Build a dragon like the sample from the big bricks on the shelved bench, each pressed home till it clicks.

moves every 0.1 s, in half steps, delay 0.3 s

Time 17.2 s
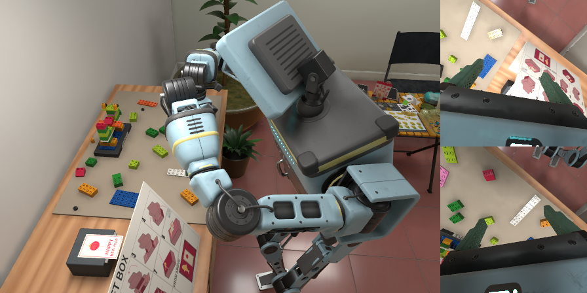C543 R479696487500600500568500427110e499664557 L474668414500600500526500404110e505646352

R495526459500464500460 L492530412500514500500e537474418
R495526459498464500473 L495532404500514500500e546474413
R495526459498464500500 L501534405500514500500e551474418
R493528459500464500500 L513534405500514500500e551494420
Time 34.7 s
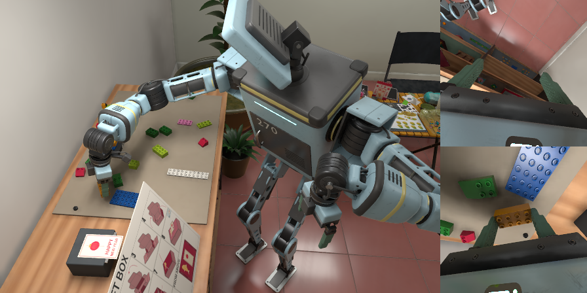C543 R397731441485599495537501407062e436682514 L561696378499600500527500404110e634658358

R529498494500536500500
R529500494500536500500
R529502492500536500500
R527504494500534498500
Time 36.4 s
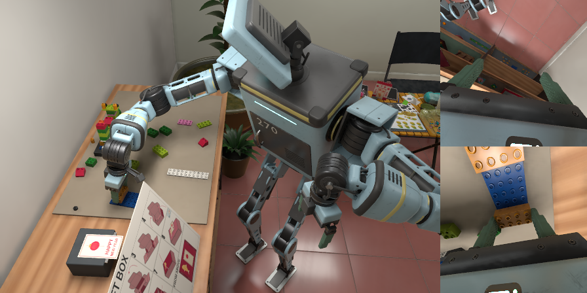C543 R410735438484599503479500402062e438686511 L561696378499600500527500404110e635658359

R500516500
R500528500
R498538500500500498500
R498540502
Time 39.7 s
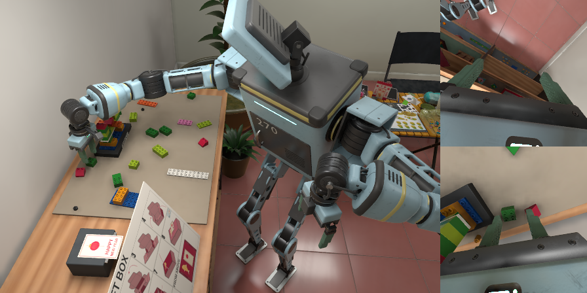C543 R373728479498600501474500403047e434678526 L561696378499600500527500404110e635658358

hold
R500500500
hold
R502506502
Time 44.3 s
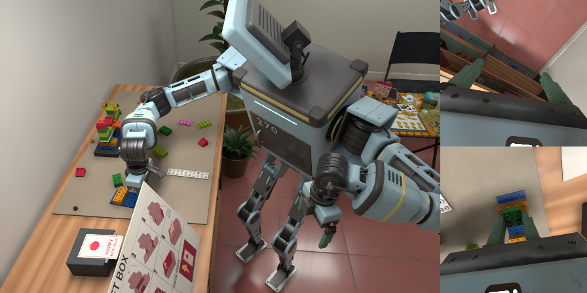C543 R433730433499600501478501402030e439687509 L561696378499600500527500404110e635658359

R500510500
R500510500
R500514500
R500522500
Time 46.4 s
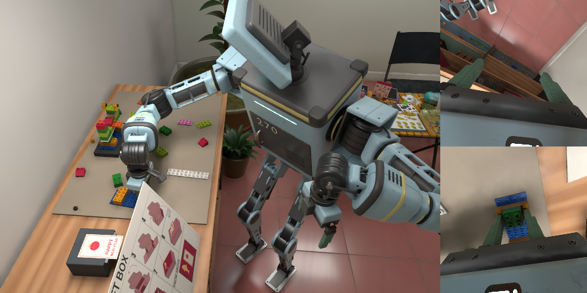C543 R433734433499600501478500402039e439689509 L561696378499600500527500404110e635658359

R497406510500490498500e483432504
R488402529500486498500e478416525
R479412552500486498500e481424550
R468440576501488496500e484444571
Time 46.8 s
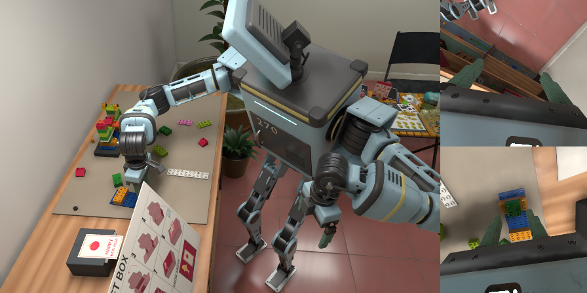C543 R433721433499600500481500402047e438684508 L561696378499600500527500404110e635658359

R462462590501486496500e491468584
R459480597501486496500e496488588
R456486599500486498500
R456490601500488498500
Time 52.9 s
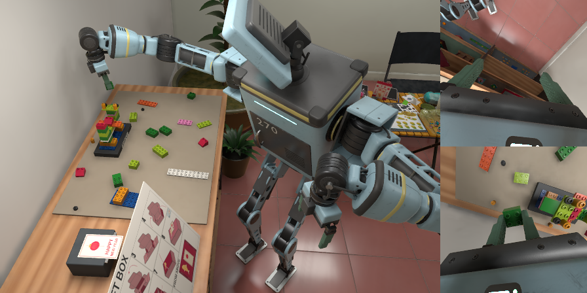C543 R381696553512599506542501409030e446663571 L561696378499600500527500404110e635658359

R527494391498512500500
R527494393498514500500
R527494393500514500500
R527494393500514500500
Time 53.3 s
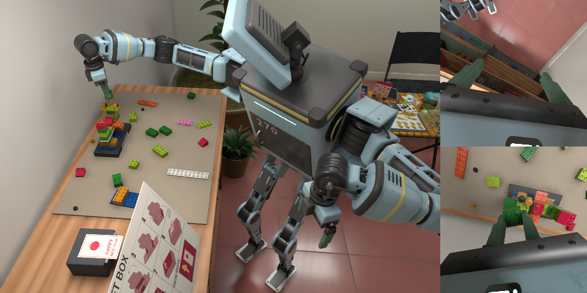C543 R387694530513599505533501406030e443662566 L561696378499600500527500404110e634658358

R527494393500512498500
R527494393498512500500e481490443
R527494393498512500500e485478444
R526494395500514500500e486472438
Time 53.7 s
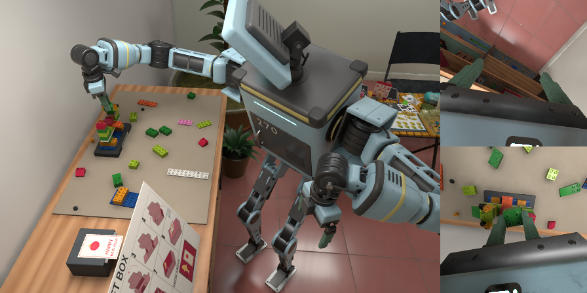C543 R393692507513599504523501403030e439662556 L561696378499600500527500404110e634658358

R526496395500514500500e487480432
R527492393498514500500e490486428
R527492393498514500500
R527492393500512500500
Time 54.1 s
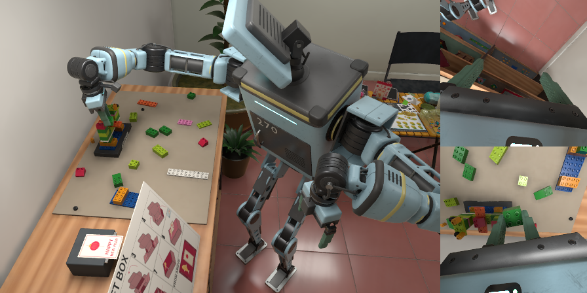C543 R399691483514599503513501401030e435658543 L561696378499600500527500404110e635657359

R527496393500512500500
R526508397500512502500
R526524401500512502500
R519552422500514500500
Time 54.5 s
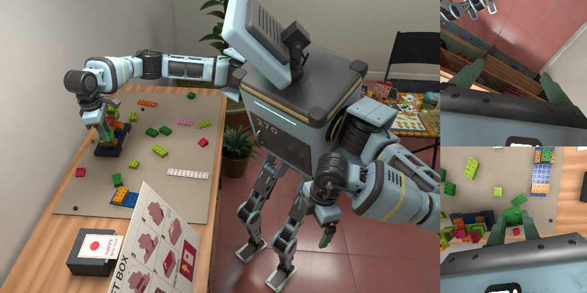C543 R404689460515599501504501400030e434656526 L561696378499600500527500404110e634658358

R514582443498514500500e505530464
R506602473498514500500e501540496
R503606490498512500500
R500606500500512500500
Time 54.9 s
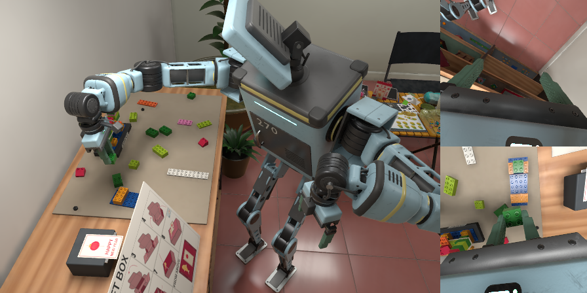C543 R409697441514599500493501400030e435658508 L562696377499600500527500404110e634658358

R500592500500512500500
R500572500500512500500
R500552500498510502500
R500524500
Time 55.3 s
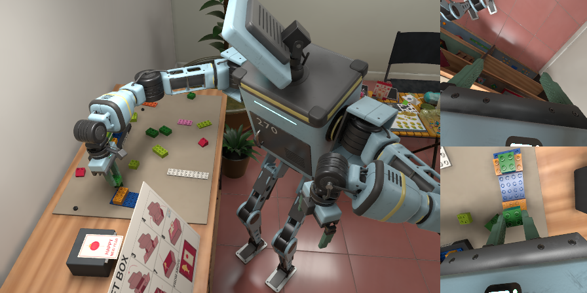C543 R410720438514599498484501401030e435667508 L561696378499600500527500404110e635658359

R500508502
hold
hold
R502506498
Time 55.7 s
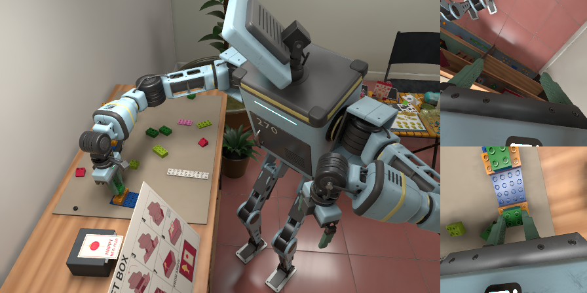C543 R410729438513599497479500402030e436673509 L561696378499600500527500404110e635658359

R502512498
R502514498
R500512500
R500510500
R500508500
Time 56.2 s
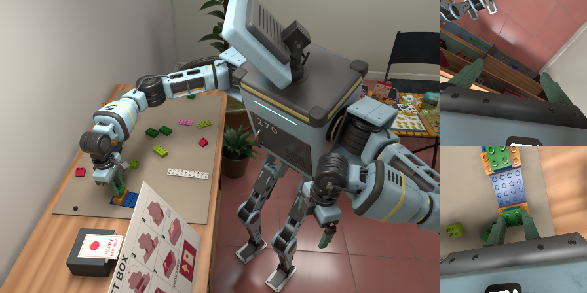C543 R410730438513599497479500402030e436674509 L561696378499600500527500404110e635658359

R502510500
R502516500
R502524500
R502530500
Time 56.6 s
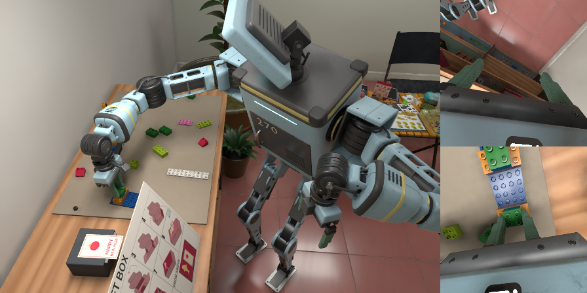C543 R410732438514599497479500402030e436675509 L561696378499600500527500404110e635658359

R502532500
R502530500
R502522500
R502512500
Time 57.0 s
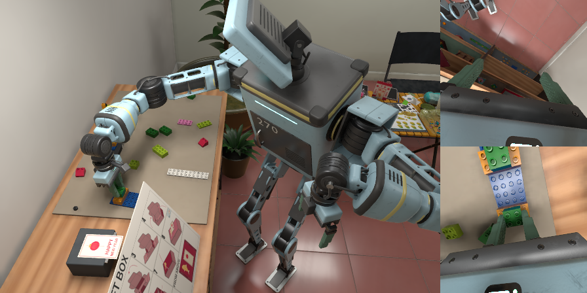C543 R410732438514599497479500402030e436675508 L562696378499600500527500404110e635658359

R502510500
hold
hold
hold
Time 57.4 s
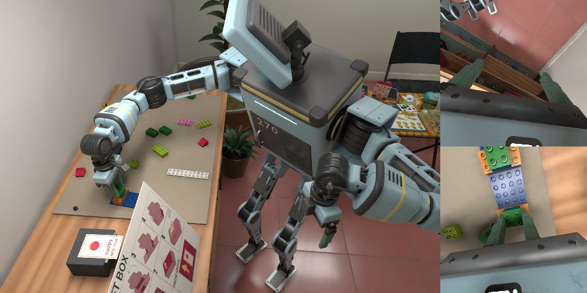C543 R410732438514599497479500402030e436675509 L562696378499600500527500404110e635658359

R502500500
R502492500
hold
R500496502500500502500
R500504502
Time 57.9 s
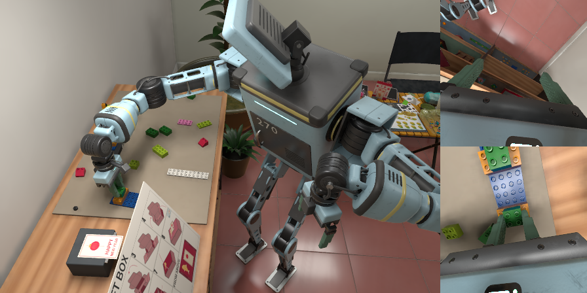C543 R410732438514599497479500402030e436675509 L561696378499600500527500404110e635658359

R500506500
R500508500
R500508500
R500510500
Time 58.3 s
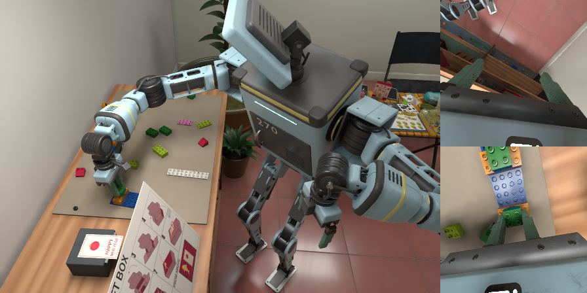C543 R410731438513599497479499402030e436675510 L561696378499600500527500404110e635658359

R500514500
R500522500
R502528500
hold
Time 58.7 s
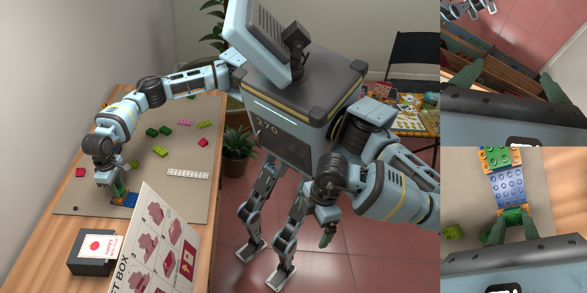C543 R410732438513599497479499402030e436675510 L561696378499600500527500404110e635658359

hold
R500514500
R500504500
R500502500
hold
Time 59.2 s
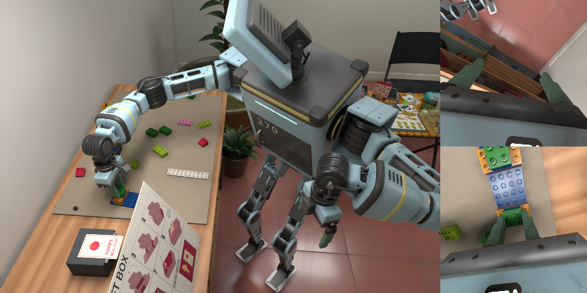C543 R410733438513599496479499402030e436676509 L562696378499600500527500404110e635658359

hold
hold
R500502500500500500510
R500502500500500500509
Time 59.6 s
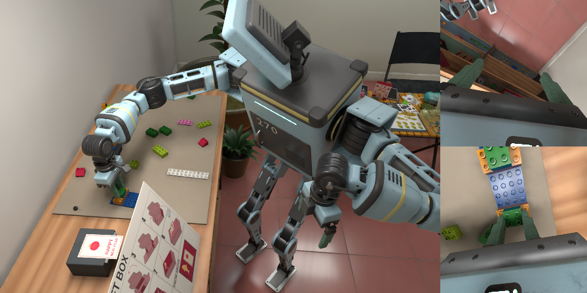C543 R410733438513599497479500402030e436676509 L561696378499600500527500404110e635658359

hold
hold
R500496500
R500476500
R506454503500500500508
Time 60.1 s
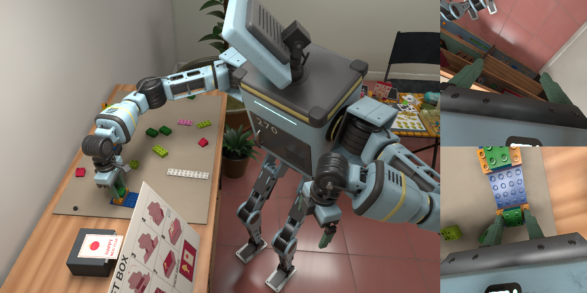C543 R410733438513599497479500402039e436676509 L561696378499600500527500404110e635658359

R530444516500498502500
R559446530501498504500e489476555
R579470541501498506500e491484565
R591496547501496504500e495498566
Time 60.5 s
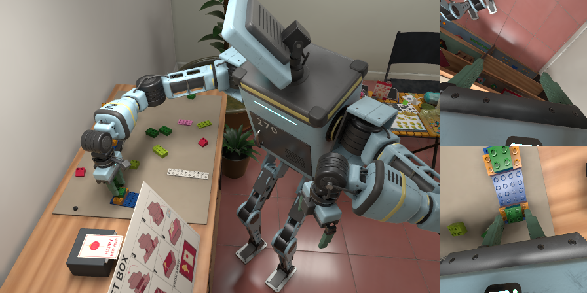C543 R411727439513599497479499402047e436674510 L561696377499600500527500404110e635658359

R596514549501496504500e498504560
R598520552503496504500
R596518549
R596518549502498502500
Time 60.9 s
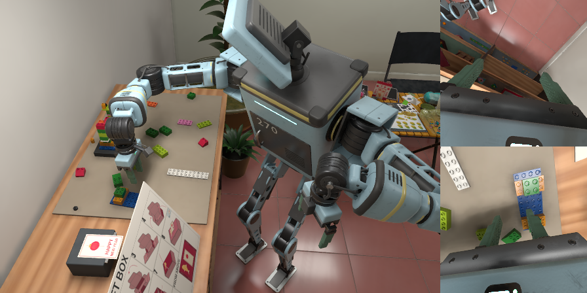C543 R428722448508600498481499402047e434671523 L561696378499600500527500404110e635658359

R598520550501496504500
R595518547501496504500
R589518544501498504500
R577520541501498504500e503508506
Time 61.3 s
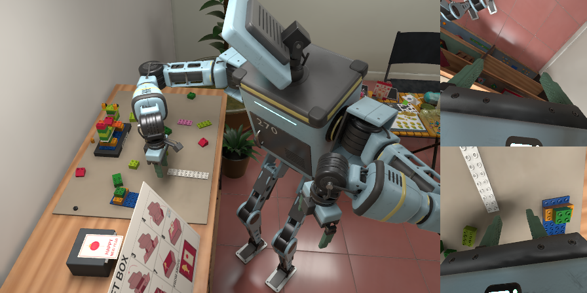C543 R449726458504600499483500401047e434673533 L561696378499600500527500404110e635658358

R555526530501496504500e502506500
R532528516
R515520506
hold
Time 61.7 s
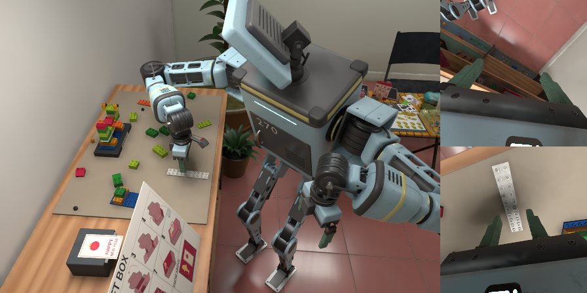C543 R467730467500600500486500401047e435675537 L561696378499600500527500404110e635658359

R500500500
hold
R498502500
R490508497500502500500
R485516494500504500500
R489528494
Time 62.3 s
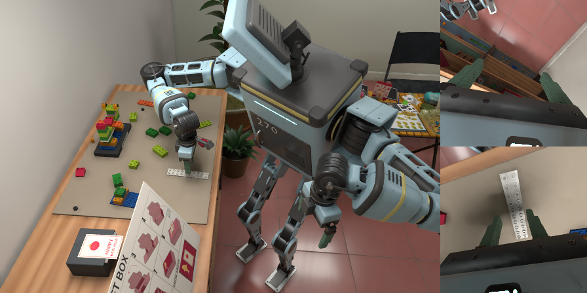C543 R470733469499600500487500401047e435676537 L561696378499600500527500404110e635658359

R496536497
R500530500
R500518500
R500510500
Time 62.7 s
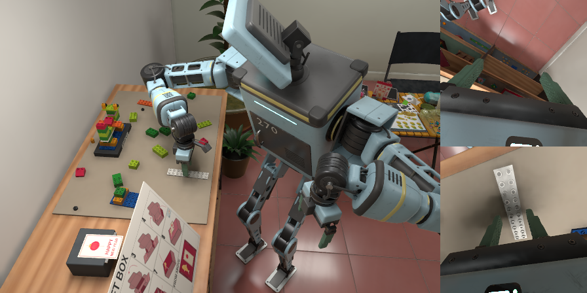C543 R468736468500600500485500401047e435678537 L561696378499600500527500404110e635658359

R502506500
hold
hold
R500500500500500500473
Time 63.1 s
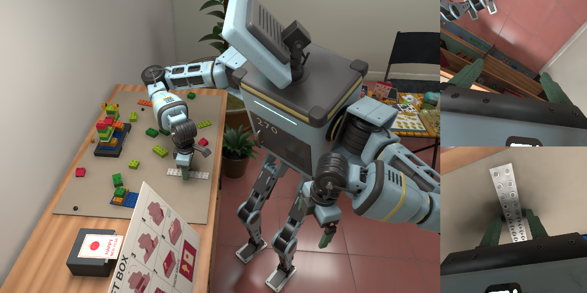C543 R468741468499600500485500401047e436680537 L561696378499600500527500404110e635658359

hold
hold
hold
R498496498
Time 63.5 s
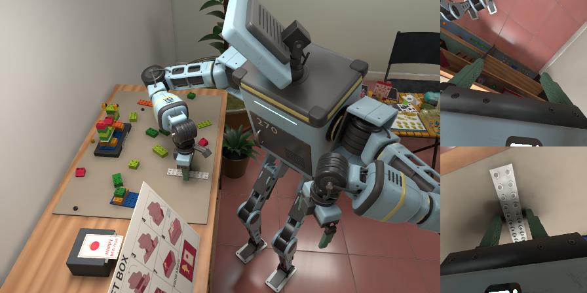C543 R468742468499600500485500401040e436680537 L561696378499600500527500404110e635658359

R495480495
R483464490
R459460472
R435464455502502500500
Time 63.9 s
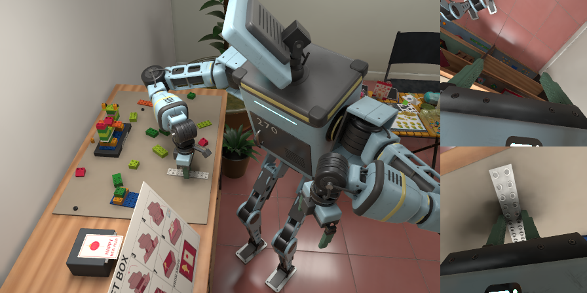C543 R468741468499600500485500401030e436680537 L561696378499600500527500404110e635658359

R425472445502504500500e492478467
R421476445500504502500
R419476443
R419476443500502502500
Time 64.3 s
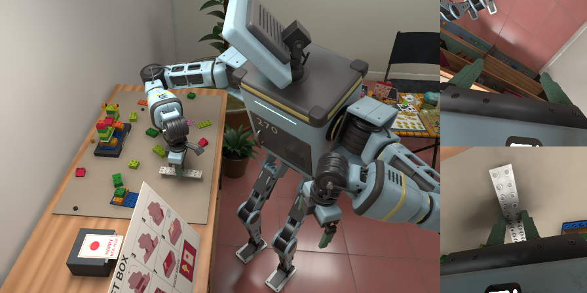C543 R459733462500600500484500401030e435677534 L561696378499600500527500404110e635658359

R417478442500504500500
R419478443
R424482447500504502500
R432486452e504486452
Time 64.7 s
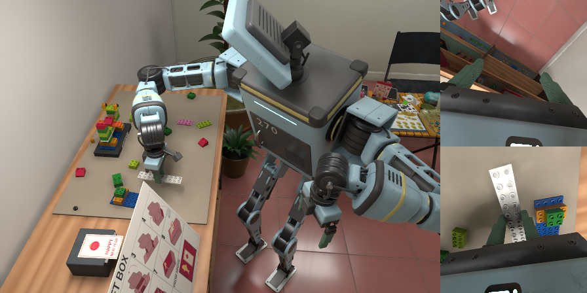C543 R442728450499600501482501402030e434674525 L561696378499600500527500404110e634658358

R452500467500502502500
R470514480
R487514492
hold
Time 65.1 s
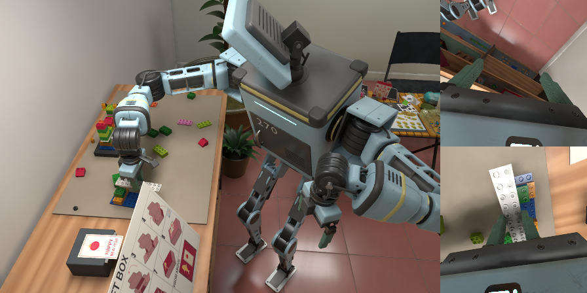C543 R426724438500600501479501402030e434672514 L561696378499600500527500404110e634658358

R500500500
R500502500500502500500
R500502500
hold
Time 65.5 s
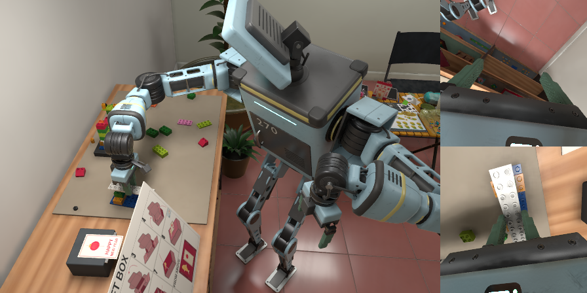C543 R422726436499600501479501402030e435672511 L561696378499600500527500404110e634658358

hold
R500506500
R500512500498500498500
R500514500
R500512500
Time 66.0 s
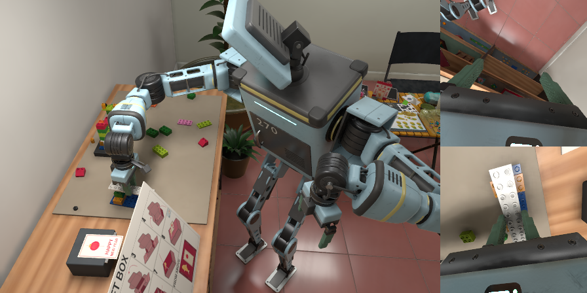C543 R422726436499600501478501402030e435672511 L561696378499600500527500404110e634658358

R500510500
R500508500
R500510500
R500518500
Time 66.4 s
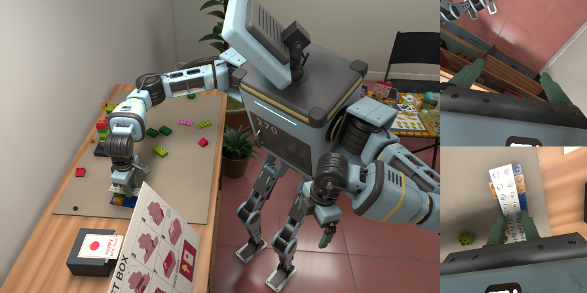C543 R422729436500600500478500402030e435674511 L561696378499600500527500404110e635658358

R500528500
R500540500
R500538500
R500534500
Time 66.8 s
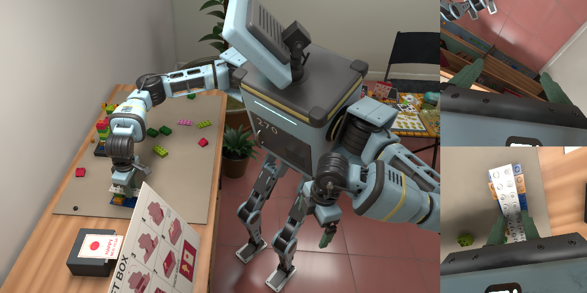C543 R422729436500600500478500402030e435674511 L562696378499600500527500404110e635658358

R500520500
R500506500
R500504500
hold
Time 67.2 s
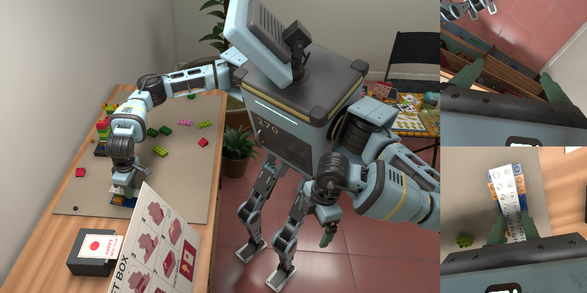C543 R422730436499600499478499402031e435675511 L562696378499600500527500404110e634658358

hold
hold
R500504500500500498510
R500504500500500498509
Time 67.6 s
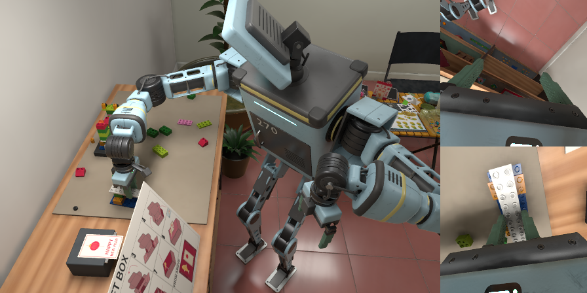C543 R422730436499600500478500402030e435675511 L562696378499600500527500404110e635658358

R500502500
hold
R500496502
R501480504
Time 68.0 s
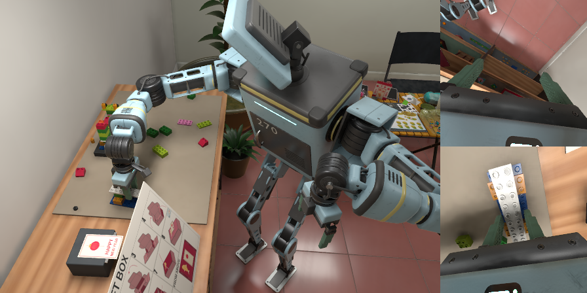C543 R422731436500600500478500402039e435675511 L561696378499600500527500404110e635658358

R503464510
R509462540500508500500e493478539
R517472571502516500508e490482571
R520490590500520500500e494492590
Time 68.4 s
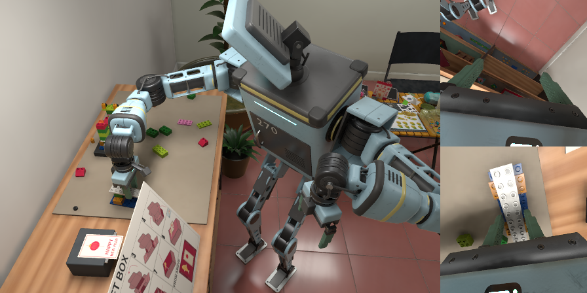C543 R422729436500600500478500402039e435674512 L561696378499600500527500404110e635658358

R524506594500520500500
R524508594500522500500
R523514596502522498500
R523514596502520498500
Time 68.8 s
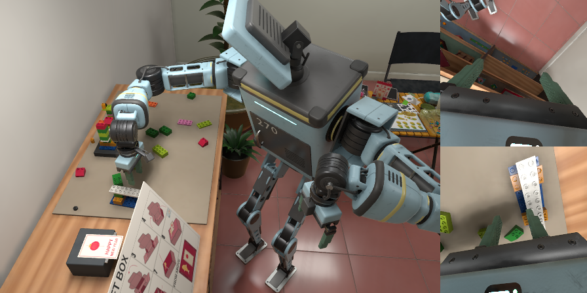C543 R425723449500600500469500405047e434671525 L561696378499600500527500404110e635658358

R523514596500520500500
R524514594500522500500
R524514592500522500500
R521516586502520500500
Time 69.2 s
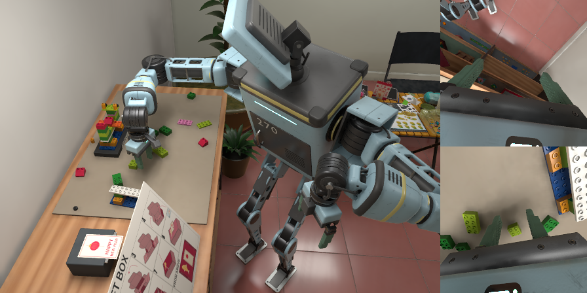C543 R431726472500600500453500412047e437671551 L561696378499600500527500404110e635658359

R518518577502520500500
R513522554500518498500
R508524529500514498500
R503516510500508500500
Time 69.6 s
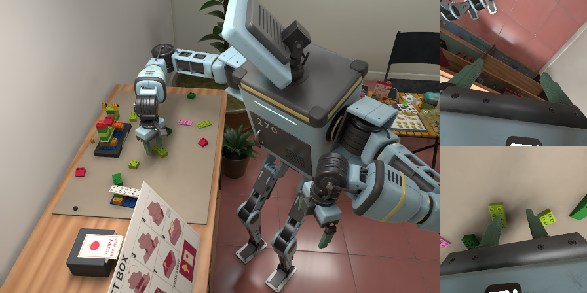C543 R435729491499600501439500421047e445669569 L561696378499600500527500404110e635658359

R500506502
hold
hold
R502508502500502500500
